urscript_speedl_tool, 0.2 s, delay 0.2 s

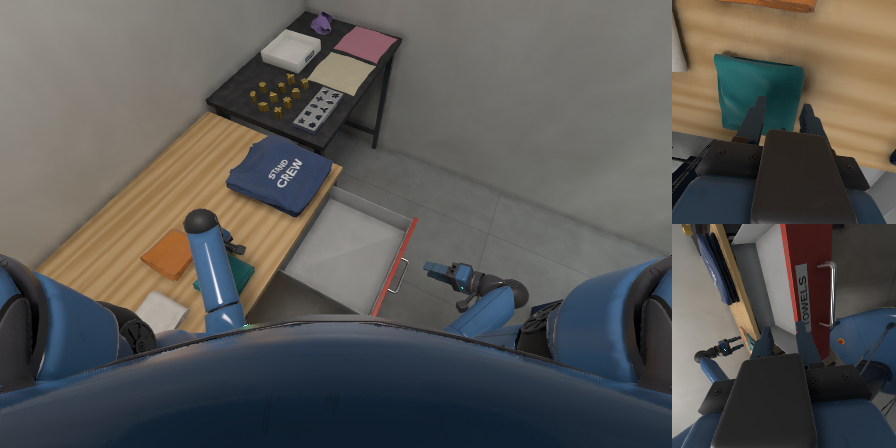R 304 812 249, -70 55 46, 49 83 -26, 34. L -370 796 290, -15 99 -3, 48 10 87, 50. Base. Head 0 63. Camera 1672, 0 89 46, 100 0 0

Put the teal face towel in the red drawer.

speedl(in_tool([0.000, 0.000, 0.000, 0.00, 0.00, 0.00]), a=5) # right
rq_move(163) # right
speedl(in_tool([-0.025, 0.006, 0.002, 0.06, -0.13, -0.03]), a=5) # left
rq_move(119) # left
set_base([0.000, 0.000, 0.00])
set_head([0.00, 0.00])
